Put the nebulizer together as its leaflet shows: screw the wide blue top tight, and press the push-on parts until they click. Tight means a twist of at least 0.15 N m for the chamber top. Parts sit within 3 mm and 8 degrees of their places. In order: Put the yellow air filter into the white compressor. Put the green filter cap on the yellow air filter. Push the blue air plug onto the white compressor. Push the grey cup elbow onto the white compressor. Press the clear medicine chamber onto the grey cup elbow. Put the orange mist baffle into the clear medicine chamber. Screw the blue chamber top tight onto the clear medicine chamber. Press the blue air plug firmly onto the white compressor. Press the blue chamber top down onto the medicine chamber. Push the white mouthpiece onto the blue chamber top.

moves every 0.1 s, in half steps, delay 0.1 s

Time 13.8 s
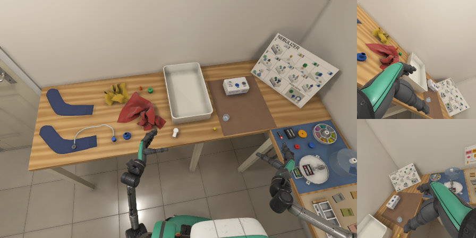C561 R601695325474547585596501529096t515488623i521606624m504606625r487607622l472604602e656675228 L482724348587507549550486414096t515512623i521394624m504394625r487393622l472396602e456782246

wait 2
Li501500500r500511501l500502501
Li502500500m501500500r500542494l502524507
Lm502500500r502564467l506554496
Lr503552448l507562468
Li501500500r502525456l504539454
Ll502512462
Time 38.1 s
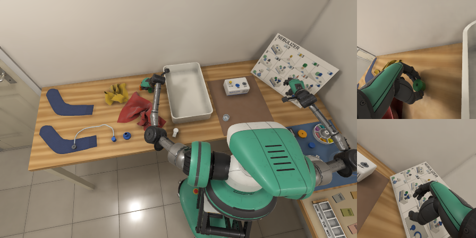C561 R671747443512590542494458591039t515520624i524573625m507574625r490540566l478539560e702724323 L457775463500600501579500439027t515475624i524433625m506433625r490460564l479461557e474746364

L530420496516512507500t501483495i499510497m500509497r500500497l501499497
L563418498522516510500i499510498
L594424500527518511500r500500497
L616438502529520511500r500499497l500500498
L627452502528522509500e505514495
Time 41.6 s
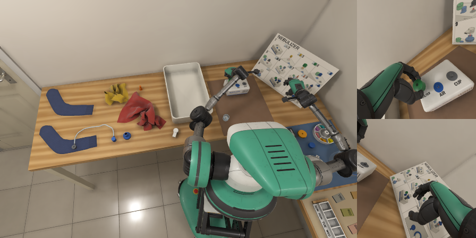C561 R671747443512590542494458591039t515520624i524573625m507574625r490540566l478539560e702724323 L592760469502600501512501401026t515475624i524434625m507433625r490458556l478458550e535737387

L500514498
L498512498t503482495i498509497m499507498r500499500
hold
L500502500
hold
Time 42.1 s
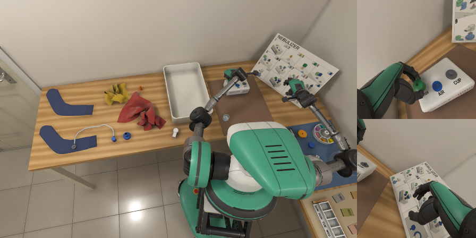C561 R671747443512590542494458591039t515520624i524573625m507574625r490540566l478539560e702724323 L592762469502600501512501401026t517475624i524433625m506434625r490457556l478458550e535738386

hold
Lt501478494i498512497m500509497l500500501
L500504500t503464485i497520493m500516493r500500501
L500508500t504455478i497525490m499521490
L500512500m499521490
L500516500t504455478i497526490m499522490r500500499
L498522500
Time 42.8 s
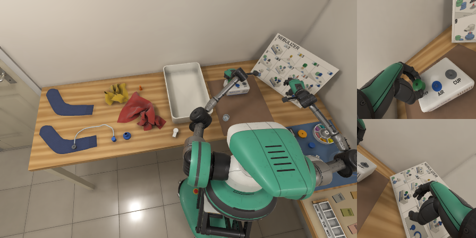C561 R671746443512590542494458591039t515520624i524573625m507574625r490540566l478539560e702724323 L592763469502600502512502401024t516473624i524434625m505434624r490457557l478458551e535738386

L498528500
L498534500
L498538500t505455477i496524490
L498542502
L498542502
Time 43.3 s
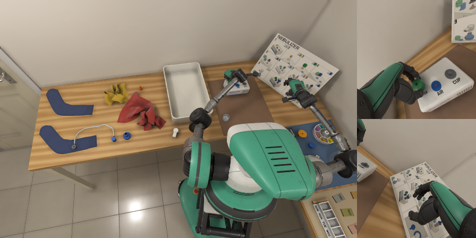C561 R671746442512590543494458590039t515520624i524573625m507574625r490540566l478539560e702724323 L592763469503600503512503401024t516473624i523433625m503434624r490457556l478458551e535739386

hold
hold
L496520503t505458480i498524492m502520491l501500499
L496502501t503470489i499516495m501514495
L498498502t500489498i499506499m500505499l500499500
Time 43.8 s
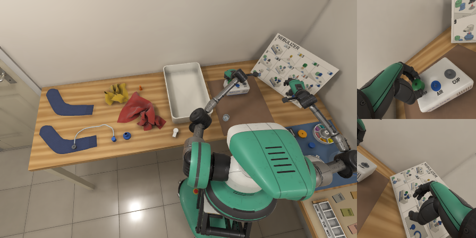C561 R671746442512590542494458591039t515520624i524573625m507574625r490540566l478539560e702724323 L592763469502600502512502401024t516473624i523433625m504434624r490457556l478458551e535739386

Lt499500500i499500500m499500500l500500501
L498500500t499500500i499498500m499499500
L498500498t500500499i500498500m500498500
Lt500501499i500498499m500498499
R498500498498502500500 L498494500t500506500i500495500m500494500r500501502l500501501
